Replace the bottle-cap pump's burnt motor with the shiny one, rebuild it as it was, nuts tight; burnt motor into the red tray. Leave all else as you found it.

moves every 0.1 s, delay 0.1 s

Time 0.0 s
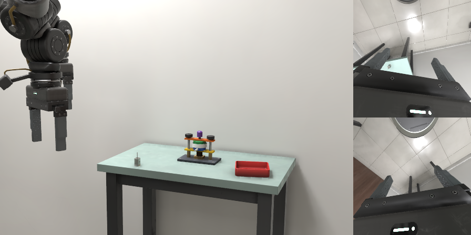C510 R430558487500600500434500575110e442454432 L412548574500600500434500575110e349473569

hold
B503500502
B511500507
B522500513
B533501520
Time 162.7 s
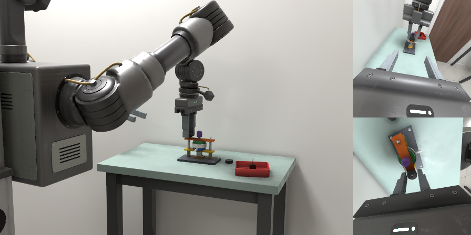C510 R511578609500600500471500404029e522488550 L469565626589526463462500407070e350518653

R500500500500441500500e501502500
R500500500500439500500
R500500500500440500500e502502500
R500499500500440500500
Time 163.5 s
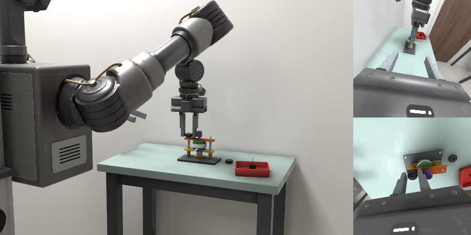C510 R511578609500600500600500492029e522488550 L469565626589526463462500407070e350518652

R499500499500440500500e501501500
R500500500500440500500
R500500500500440500500e501502500
R500499500500442500500
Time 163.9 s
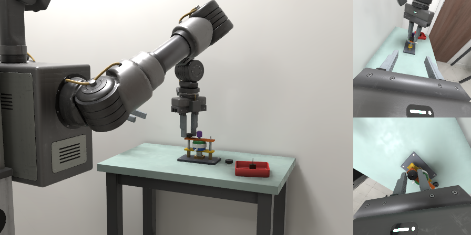C510 R511578609500600500569500572029e522488550 L469565626589526463462500407070e350518652

R500500500500453500500
R500500500500467500485e500500500
R500500499500486500500
R500500500500506500500
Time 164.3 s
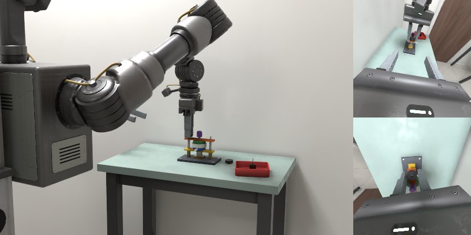C510 R510577609500600500515500599029e522488550 L469565626589526463462500407070e350518652

R500500500500530500500
R500500500500549500500
R500500500500558500500
R500500500500561500500
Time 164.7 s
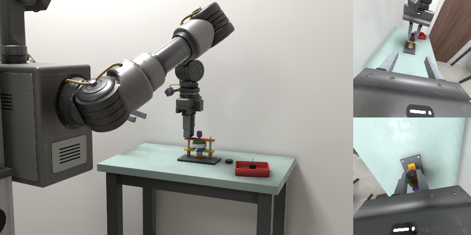C510 R511578609500600500561500579024e524491550 L469565626589526463462500407070e350518652

R500500500500560500500e502502500
R500500500500560500500
R500500500500560500500e499499500
R500500500500560500500e499499499
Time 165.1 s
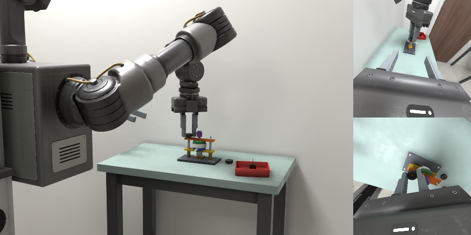C510 R511578609500600500600500502024e525492550 L469565626589526463462500407070e350518653

R500500500500560500500e500499499
R500500500500560500500e500499500
R499500500500561500500
R499500500500560500500e500500500
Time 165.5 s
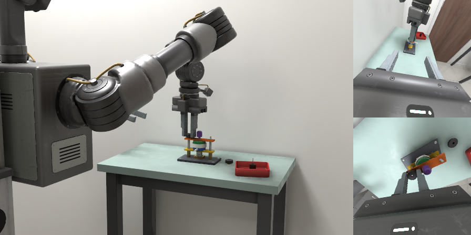C510 R511578609500600500564500423024e525493550 L469565626589526463462500407070e350518653

R499500500500560500500
R499500500500560500500e499498500
R499500500500560500500
R499500500500560500500e499499500
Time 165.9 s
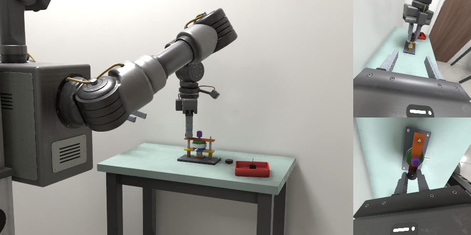C510 R511578609500600500481500402024e525493551 L469565626589526463462500407070e350518653

R499500500500561500500e499498499
R499500501501561500500e500500500
R499500501501559500500e500500500
R499500501501559500500e500500500
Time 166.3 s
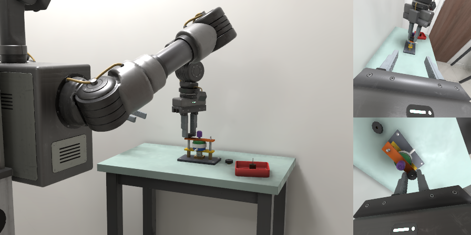C510 R511578609500600500411500454024e524492551 L469565626589526463462500407070e350518653

R500500501501560500500e500499500
R500500501500558500500
R500500501500549500500
R500500501501535500500e502504500
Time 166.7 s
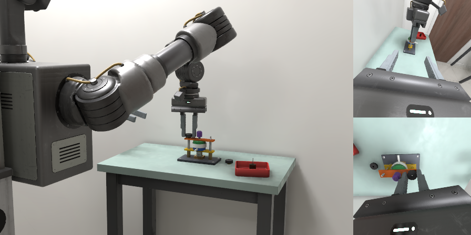C510 R511578609500600499407500537024e525494551 L469565626589526463462500407070e350518653

R500500501501519500500
hold
R500500501500501500500
hold
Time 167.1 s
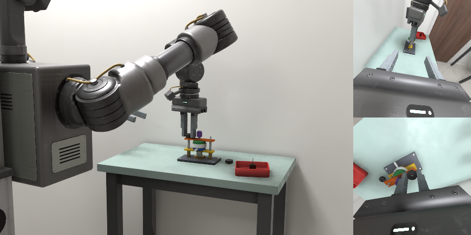C510 R511578609500600500419500559024e525494551 L469565626589526463462500407070e350518652

hold
R500500501500495500510
R500500501500487500505
R500500501500468500500
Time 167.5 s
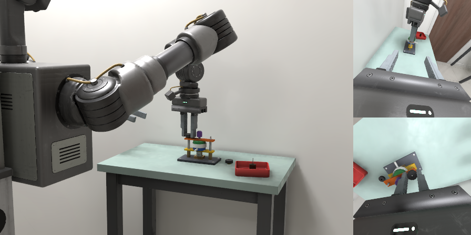C510 R511578609500600500415500552029e525494551 L469565626589526463462500407070e350518652

R500500500500449500500
R500500499500442500500e494489498
R500499500500440500500
R500499500500439500500
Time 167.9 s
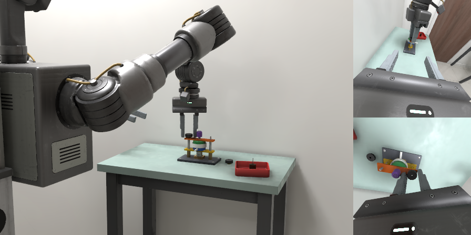C510 R511578609500600500403500474029e523490550 L469565626589526463462500407070e350518652

R500500500500440500500
R500500500500441500500e499497499
R500500499500440500500e501500499
R500500500500439500500
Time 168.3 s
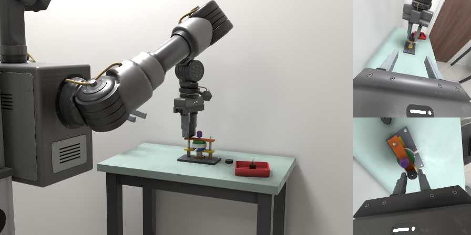C510 R511578609500600500449500414029e522488550 L469565626589526463462500407070e350518652

R500500500500439500500e501501499
R499500500500440500500
R500500500500441500500e502502499
R500499500500440500500
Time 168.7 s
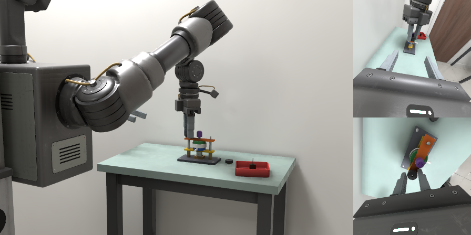C510 R511578609500600500546500411029e522488550 L469565626589526463462500407070e350518652

R500500500500440500500e500499499
R500500500500440500500e501500499
R500500500500440500500
R500500500500440500500e501500499
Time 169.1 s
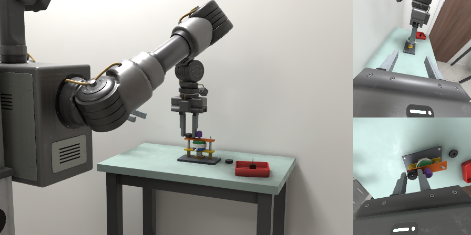C510 R511578609500600500598500480029e521488550 L469565626589526463462500407070e350518652

R499500499500440500500e502502499
R500500499500440500500e502502499
R500499500500440500500
R500499500500440500500e501501500
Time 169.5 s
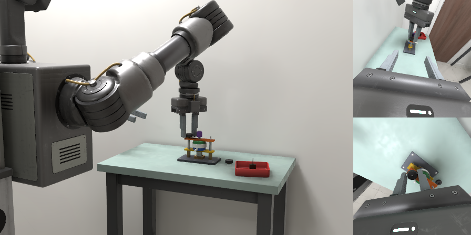C510 R511578609500600500577500564029e522488550 L469565626589526463462500407070e350518652

R500500500500442500500
R500501500500452500500e501501500
R500500500500466500485e502503501
R500500500500486500500
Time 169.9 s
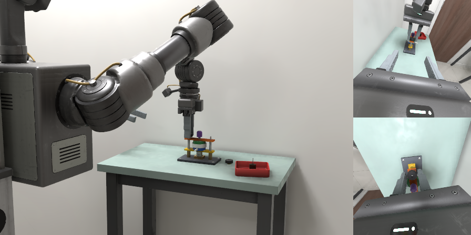C510 R510578609500600500516500599028e522489550 L469565626589526463462500407070e350518653

R500500500500507500500
R500500500500531500500
R500500500500550500500
R500500500500559500500
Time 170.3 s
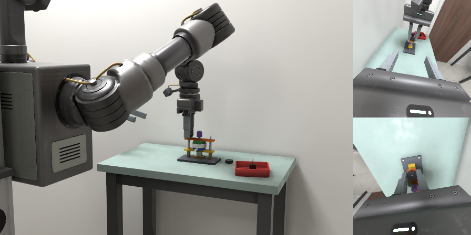C510 R510578609500600500552500585024e524491550 L469565626589526463462500407070e350518653

R500500500500560500500e502504500
R500500500500559500500e500500500
R500500500500560500500e501501500
R500500500500561500500e500500500
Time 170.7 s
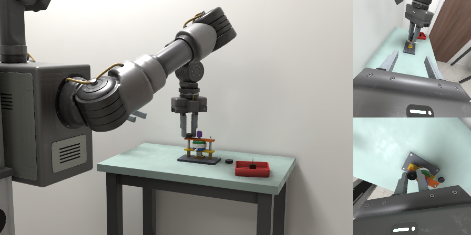C510 R511578609500600500599500513024e525493551 L469565626589526463462500407070e350518653

R500500500500560500500
R500500500500559500500e500499499
R499500500500560500500
R499500500500561500500e499498499
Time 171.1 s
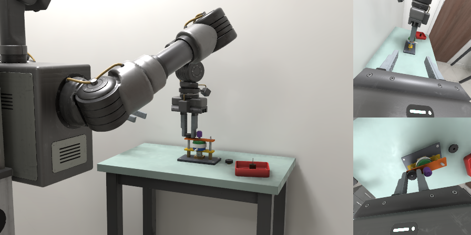C510 R511578609500600500572500430024e525493551 L469565626589526463462500407070e350518653

R499500500500560500500e499498499
R499500500500561500500e500499499
R499500500500560500500e500500500
R499500500500560500500
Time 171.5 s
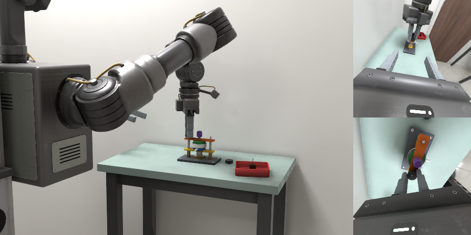C510 R511578609500600500491500400024e525492550 L469565626589526463462500407070e350518653

R499500500500560500500e500500500
R499500501500560500500
R499500501500560500500e499498500
R499500501501560500500e499498500
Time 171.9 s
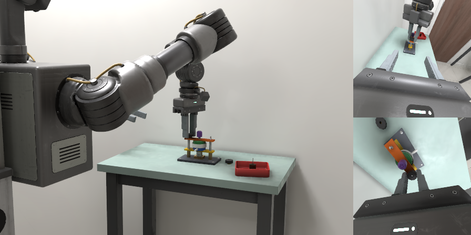C510 R511578608500600499424500435024e525493551 L469565626589526463462500407070e350518653

R499500501501561500500e499497499
R499500501500561500500
R500500500500558500500e503505500
R500500500500549500500
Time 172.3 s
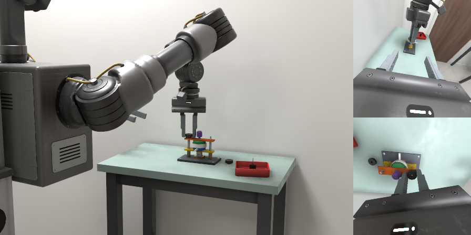C510 R511578609500600500402500518024e525493551 L469565626589526463462500407070e350518653

R499500499500537500500
R499500500500520500500
hold
hold
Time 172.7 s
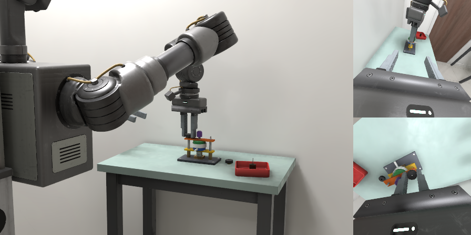C510 R511578609500600499418501558024e526495551 L469565626589526463462500407070e350518653

R499500500501501501510
R499500500501501501506
hold
R500499500500500500500
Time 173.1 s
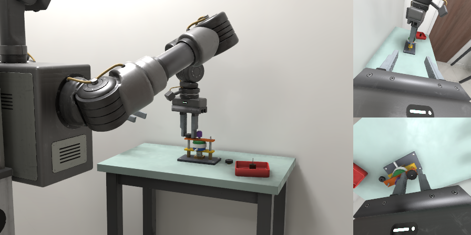C510 R510578609500600500419500558030e526495551 L469565626589526463462500407070e350518653

hold
R500500500
hold
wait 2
R500493500e495490498
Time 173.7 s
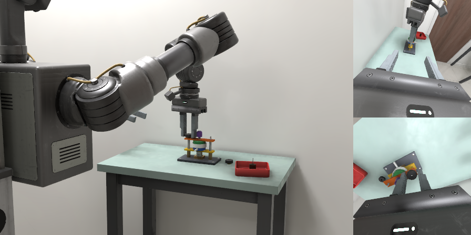C510 R511578609500600500419500558030e526495551 L469565626589526463462500407070e350518653

R500485499e491481496
R500473499500498500500e490478494
R502467499500495500500e490479494
R506474497500485500500e493483493
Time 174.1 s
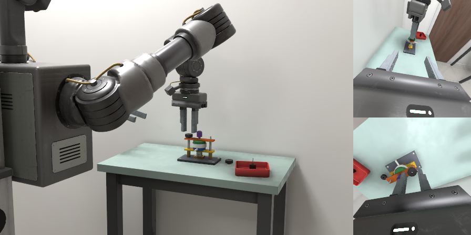C510 R511570609500600500418500557030e522487548 L469565626589526463462500407070e350518653

R511487496500474500505e497489493
R516499494500463500500e501494492
R519506492500455500500e503496492
R520509492500451499500
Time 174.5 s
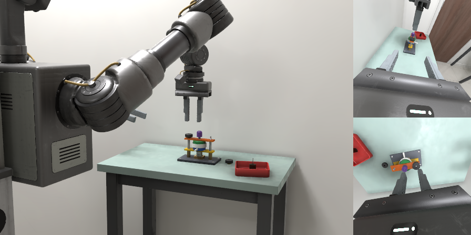C510 R516565607500600500401500516035e522483545 L469565626589526463462500407070e350518652

R520509492500450499500
R520509492500450500500e509505493
R520509492500450500500e512509493
R521509492500450500500e511509493
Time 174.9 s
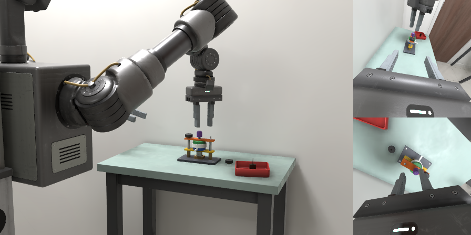C510 R525569603500600500416500445035e526485541 L469565626589526463462500407070e350518652

R520509492500450499500e510508494
R520509492500449499500e509507494
R520509492500449500500e509508494
R520509492500449500500e509508494
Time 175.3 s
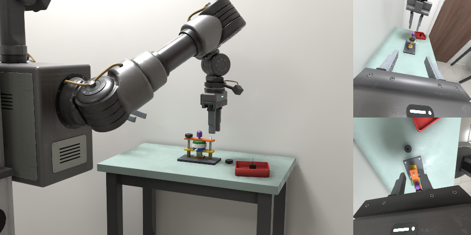C510 R533573600500600500476500403035e530488539 L469565626589526463462500407070e350518652

R520510492500451500500e510510494
R518513493500456499500e510512495
R514519494500463499500e511516496
R509528496500477500500e511520499
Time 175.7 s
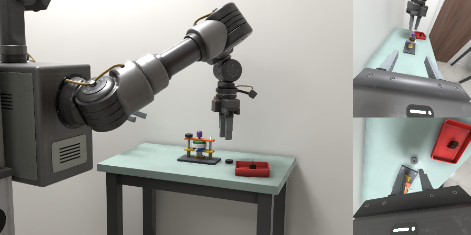C510 R541579597500600500543500410035e534494537 L469565626589526463462500407070e350518653

R504535498500489500500e512526502
R501530500e511525502
R500520500
R500509500
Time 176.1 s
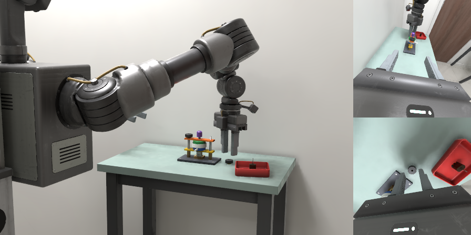C510 R543591596500600500556500417035e539503537 L469565626589526463462500407070e350518653

hold
hold
R500500500
hold
R500503500
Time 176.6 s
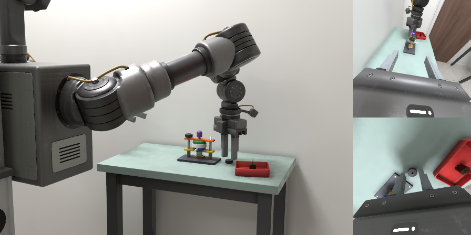C510 R543593596500600500556500417035e539503537 L469565626589526463462500407070e350518653

R500507500
R500509500
R500508500
hold
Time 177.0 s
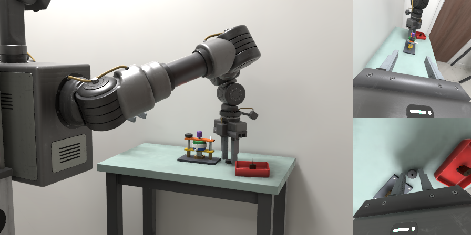C510 R543596596500600500556500417035e539505538 L469565626589526463462500407070e350518653

hold
R500500500500500500465
hold
hold
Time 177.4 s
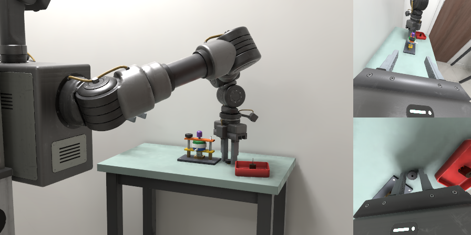C510 R543596596500600500556500417032e539506538 L469565626589526463462500407070e350518653

hold
hold
hold
R499493500
R499485500500499500500
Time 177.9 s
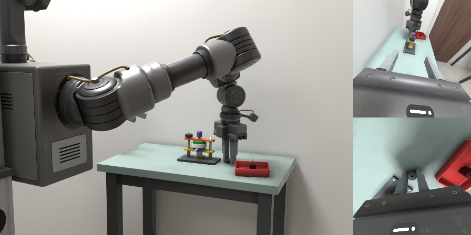C510 R543596596500600500556500417024e539506538 L469565626589526463462500407070e350518653

R498472500500494500500
R497464500500486500500
R494467502500472500500
R492477503500459500500
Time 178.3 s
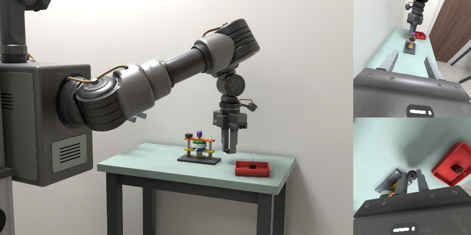C510 R542584596500600500568500427024e536497537 L469565626589526463462500407070e350518653

R491485503499450500500e488481503
R491490503499447500500e491487503
R490492504500446500500e494493502
R489493504500446500500
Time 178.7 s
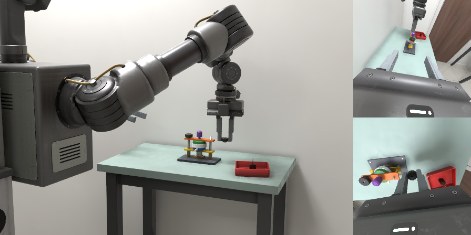C510 R538578598500600500600500492024e533491538 L469565626589526463462500407070e350518653

R490493503500446500500e495494502
R490492504500445500500e496494502
R490493504500446500500e494493503
R489493504500446500500e495495503
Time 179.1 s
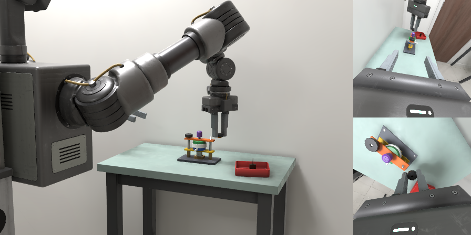C510 R534575599500600500574500567024e530488539 L469564626589526463462500407070e350518653

R489493503500446500500
R490493503500448500500
R492494503500454500500
R493497502499462500500
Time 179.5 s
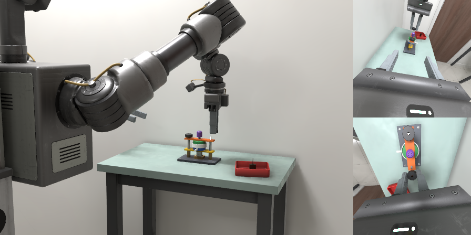C510 R530572601500600500505500600024e527485540 L469565626589526463462500407070e350518653

R496503501499477500500
R498508501500489500500
hold
R500502500
